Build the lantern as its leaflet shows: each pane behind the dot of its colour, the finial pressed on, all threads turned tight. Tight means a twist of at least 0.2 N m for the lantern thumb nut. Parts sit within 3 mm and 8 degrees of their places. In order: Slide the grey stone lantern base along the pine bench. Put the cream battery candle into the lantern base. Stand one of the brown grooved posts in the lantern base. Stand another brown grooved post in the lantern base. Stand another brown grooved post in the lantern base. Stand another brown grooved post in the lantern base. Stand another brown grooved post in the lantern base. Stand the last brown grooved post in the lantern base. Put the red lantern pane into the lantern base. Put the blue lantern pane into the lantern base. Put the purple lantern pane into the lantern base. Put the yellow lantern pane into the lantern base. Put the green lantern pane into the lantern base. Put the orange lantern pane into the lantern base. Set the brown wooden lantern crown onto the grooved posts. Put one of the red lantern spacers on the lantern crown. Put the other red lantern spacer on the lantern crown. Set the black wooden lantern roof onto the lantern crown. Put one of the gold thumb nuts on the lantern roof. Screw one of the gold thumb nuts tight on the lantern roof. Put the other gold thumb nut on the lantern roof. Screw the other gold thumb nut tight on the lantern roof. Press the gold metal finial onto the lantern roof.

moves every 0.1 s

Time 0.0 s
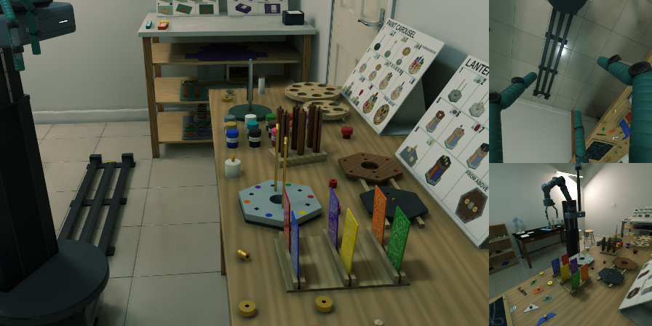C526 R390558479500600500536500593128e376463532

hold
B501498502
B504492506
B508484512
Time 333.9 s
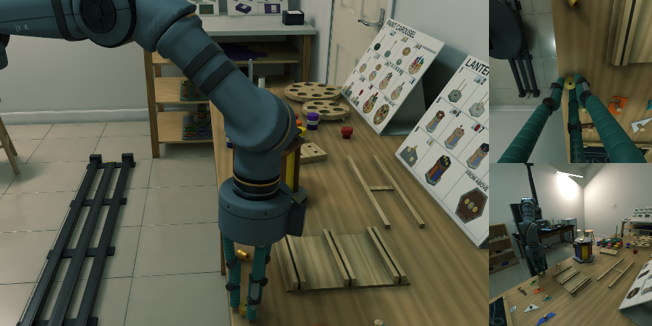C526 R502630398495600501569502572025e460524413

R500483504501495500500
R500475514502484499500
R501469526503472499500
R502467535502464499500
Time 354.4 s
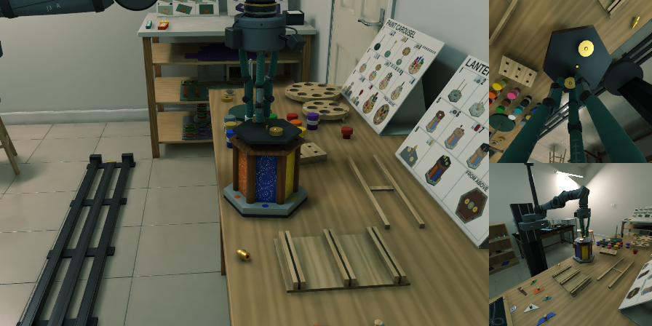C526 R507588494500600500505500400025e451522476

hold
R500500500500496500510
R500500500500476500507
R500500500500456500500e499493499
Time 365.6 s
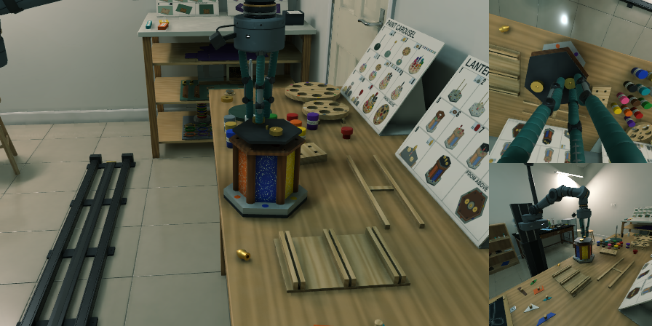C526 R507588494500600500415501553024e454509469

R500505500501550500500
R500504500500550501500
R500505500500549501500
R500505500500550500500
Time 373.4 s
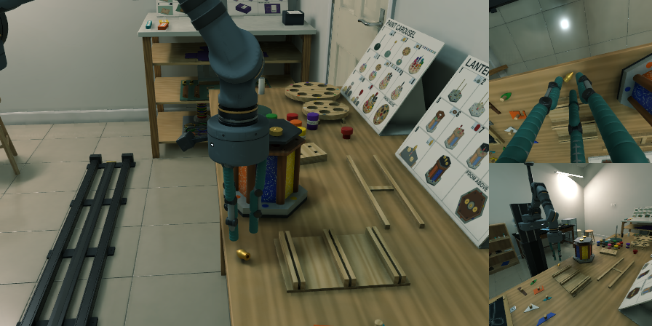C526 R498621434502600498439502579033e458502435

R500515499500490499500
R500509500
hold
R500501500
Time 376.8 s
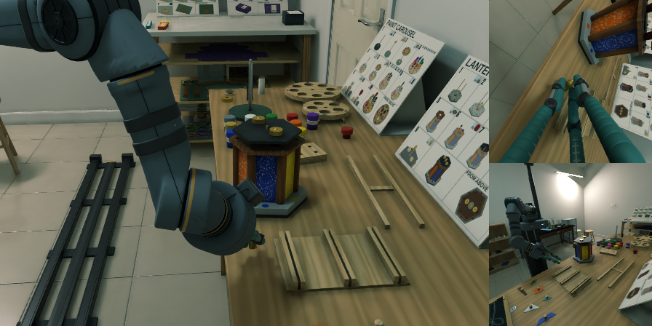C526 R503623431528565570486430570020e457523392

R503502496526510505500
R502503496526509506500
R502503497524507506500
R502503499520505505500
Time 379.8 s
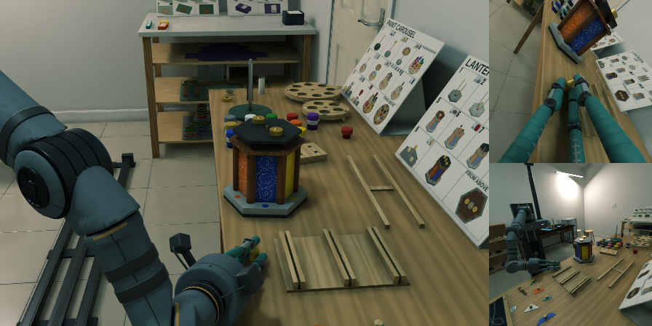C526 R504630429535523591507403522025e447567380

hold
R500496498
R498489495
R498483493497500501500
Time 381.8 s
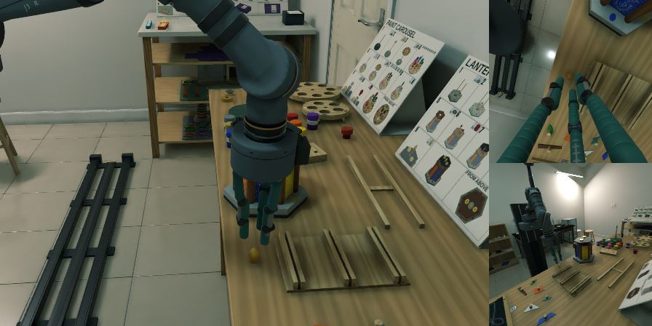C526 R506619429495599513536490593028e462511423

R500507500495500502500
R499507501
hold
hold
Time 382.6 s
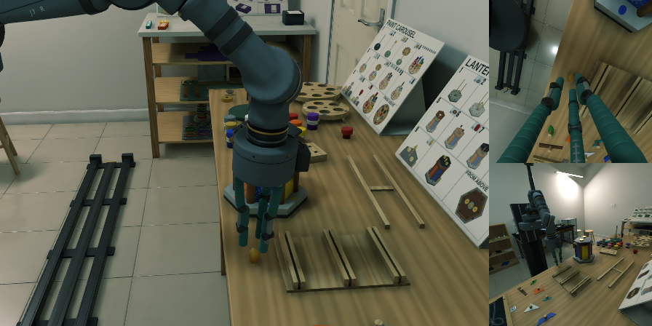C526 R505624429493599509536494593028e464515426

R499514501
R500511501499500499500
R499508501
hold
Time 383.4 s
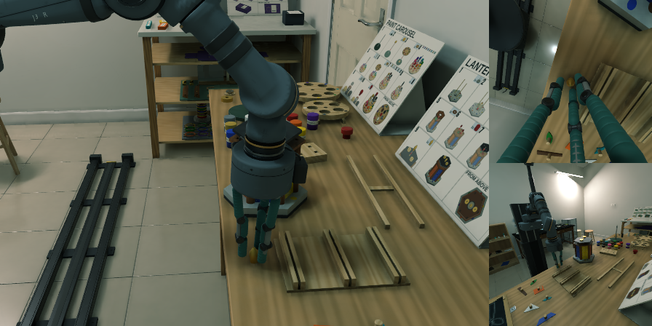C526 R505629430494599508536495593024e464518426

hold
R500499500
hold
R500498500
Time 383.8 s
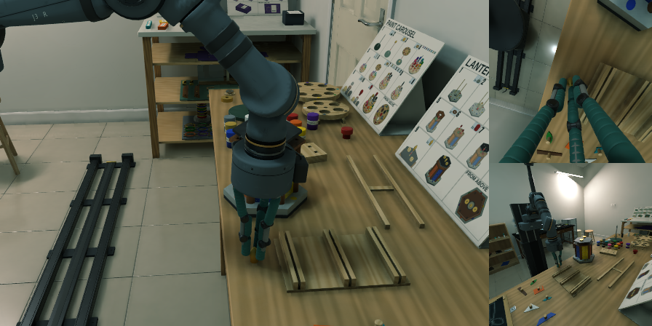C526 R505628430494599508536495593015e464517426

R500491501500501501500
R500482503500503501500
R502470509499508500500
R503461517499513500500
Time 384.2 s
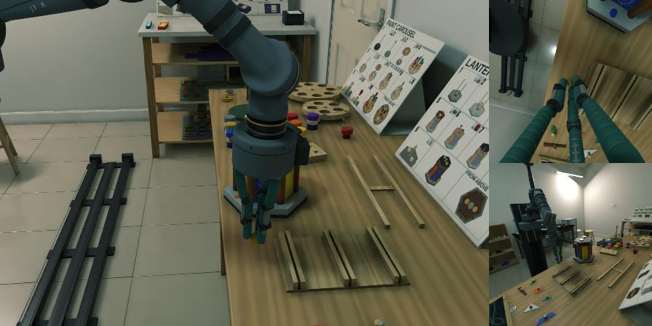C526 R506618432495600508544495590015e463512428

R504457525499516500500
R504458530499518500500
R504460534499519500500
R504463536500519500500
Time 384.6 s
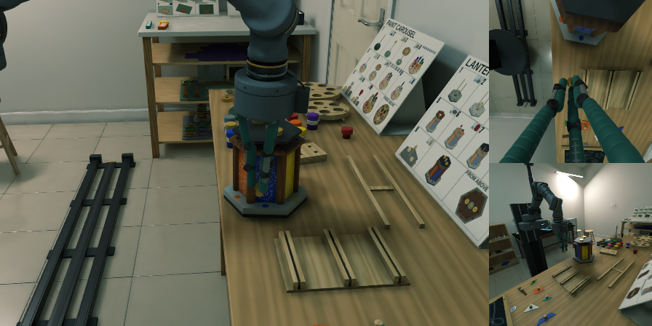C526 R507600446497600508567496574015e458501437

R505465539500519500500
R505466541500520500500
R505469543501520499500
R504472544501519499500
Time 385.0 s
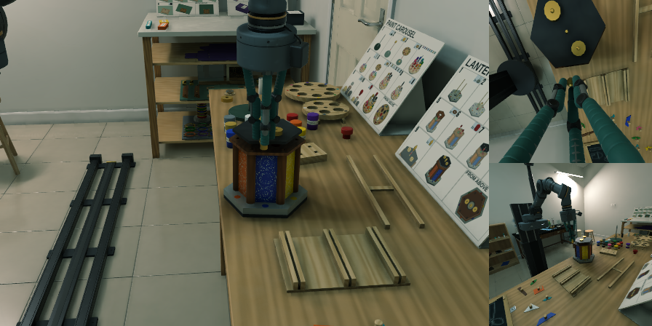C526 R509586464501600509586495551015e453496447

R504478541501518500500
R504483539501517500500
R504490533501514500500
R504496528501511500500
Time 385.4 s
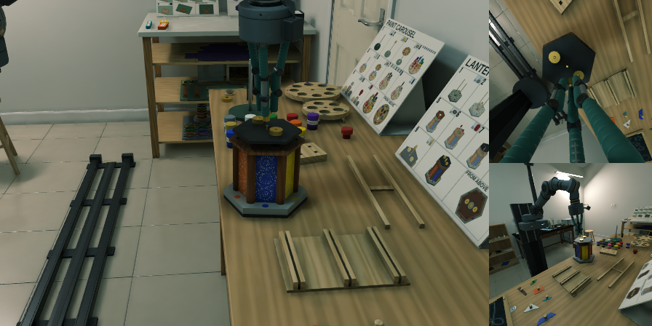C526 R511579480503600509595495529015e452498457

R503503521501508500500
R502508514501505500500
R501511508
R501510503
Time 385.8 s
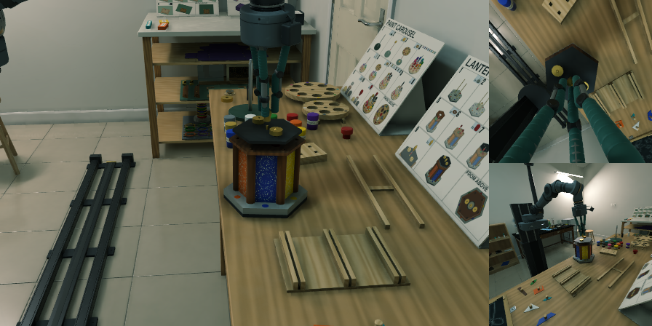C526 R511583486503599510597495523015e453502461

R500506500
hold
R500500500
hold
hold
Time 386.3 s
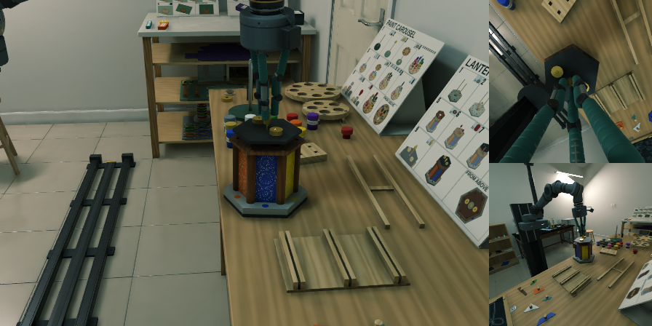C526 R511584486503599510597495523015e453502461

R500501500
R500502500499501499500
R500503500
R500504500
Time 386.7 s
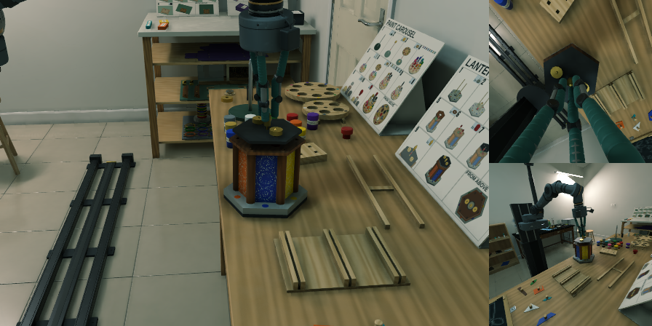C526 R511585486504599509597494523015e453501462

R500504500
R500504500
R500504500
R500504500
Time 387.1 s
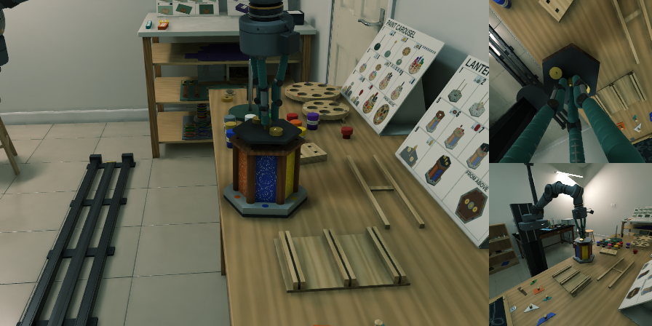C526 R511587486504599509597494523015e453502462

hold
R500500500
hold
hold
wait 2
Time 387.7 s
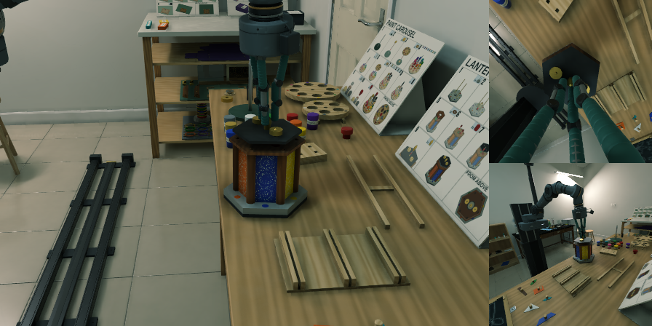C526 R511587486504599509597494523015e453502462

hold
R500501500
R500503501
R500505501
R500506500
R500508500
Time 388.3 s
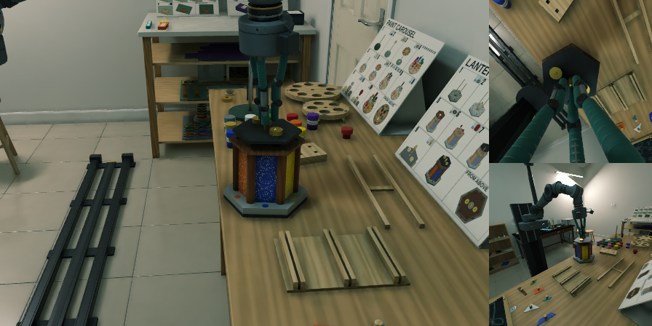C526 R511587486504599510597493523015e453502462

R500510500
R500512501
R500514501
R501515500
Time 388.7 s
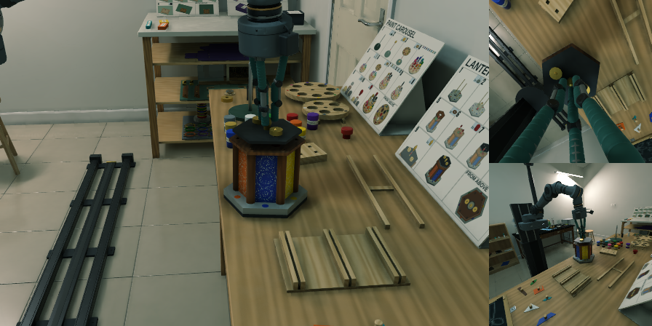C526 R511587486505599510597493522015e453502462

hold
hold
R500506501500500501500
R500499501
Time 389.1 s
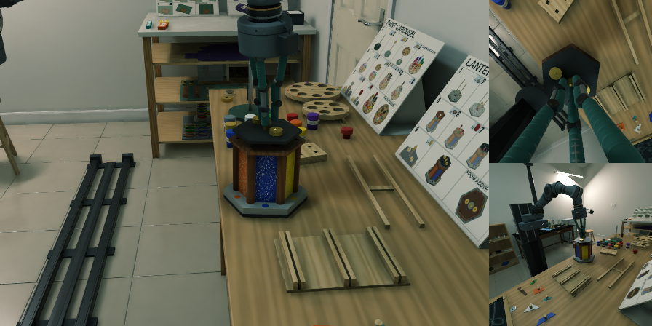C526 R511587486505599510597493523015e453502462

R500498501500500500500
hold
hold
R500500500
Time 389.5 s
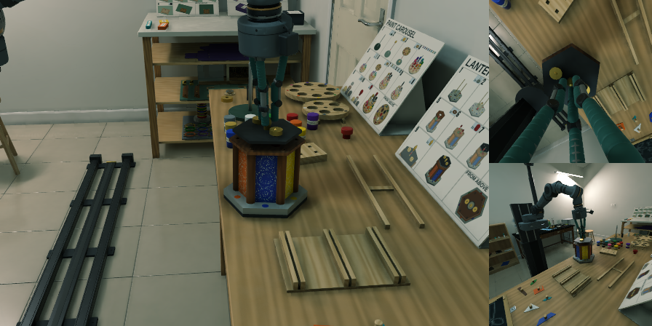C526 R511587486505599510597493523015e452501462

hold
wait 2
R499500500500500500540
R499500500500500500540
R500500500500500500540
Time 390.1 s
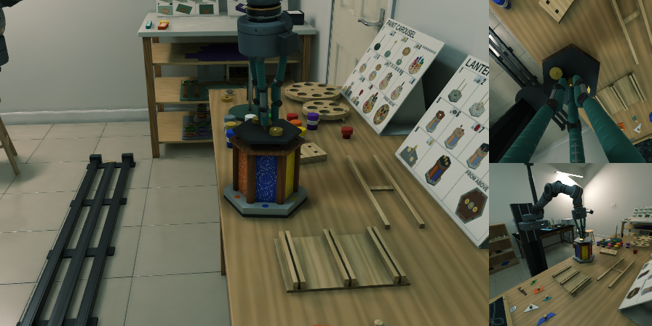C526 R511587486505599510597493523020e452500462

R500500500500500500540
R500500500500500500537
hold
hold
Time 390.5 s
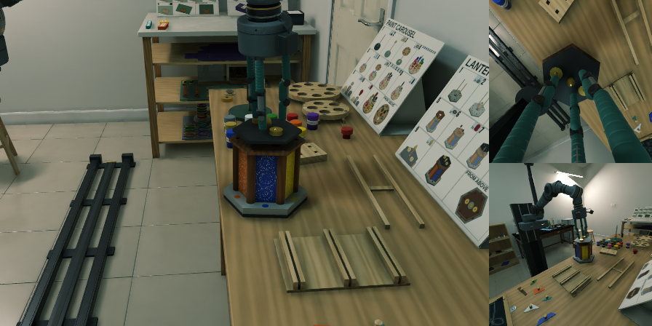C526 R511587486505599510597493523054e452500462

hold
hold
R500493499
R500484498500500501500
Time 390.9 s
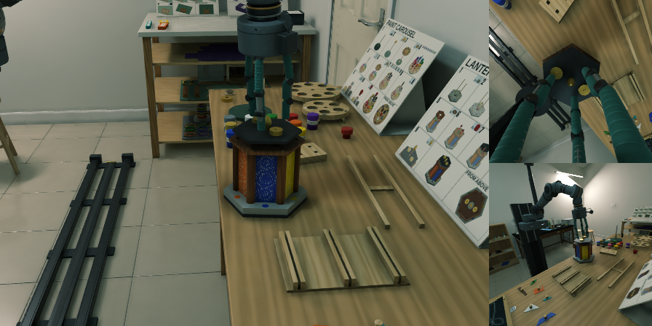C526 R511586486505599510597493523064e452500462

R492477498501500501500
R482475497502500500500
R471476497501500500500
R462479497500500502500
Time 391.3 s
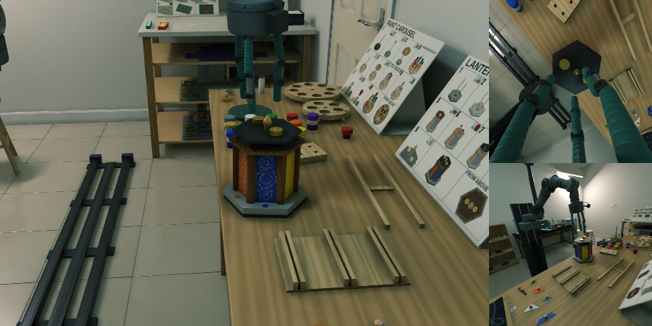C526 R504575485505599512597492522064e445489460

R463485497
R470490497499500501500
R478494497498499500500
R485496498
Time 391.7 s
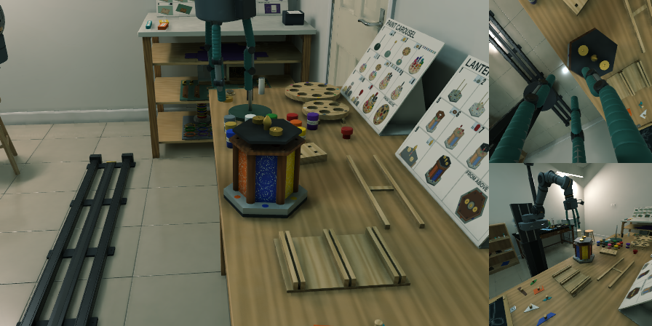C526 R491570483505599511597493523064e433478460

R492498499499500500500
R498500500
hold
hold
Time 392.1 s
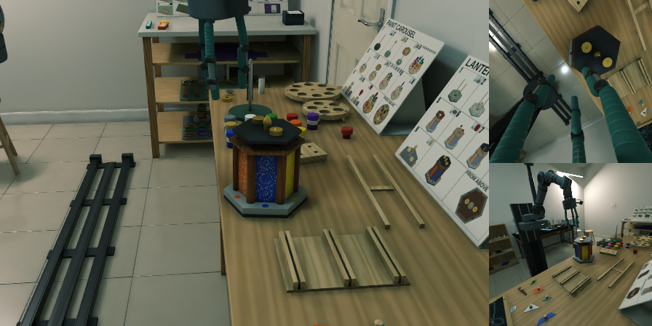C526 R489570483505599510597492523064e431477460

hold
hold
hold
hold
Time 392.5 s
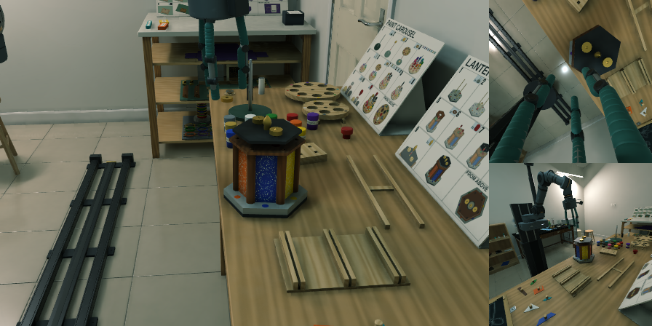C526 R489570483505599510597493523064e432477460

hold
hold
hold
hold
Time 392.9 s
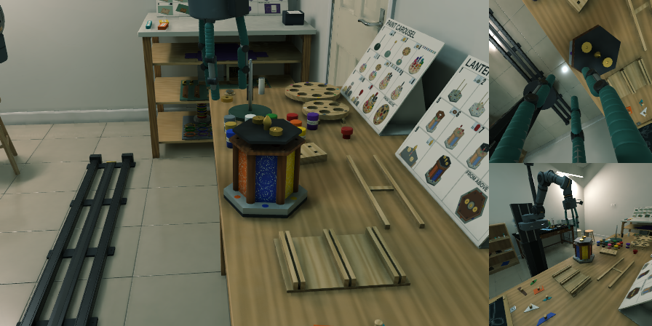C526 R489570483505599510597493523064e432477460

done
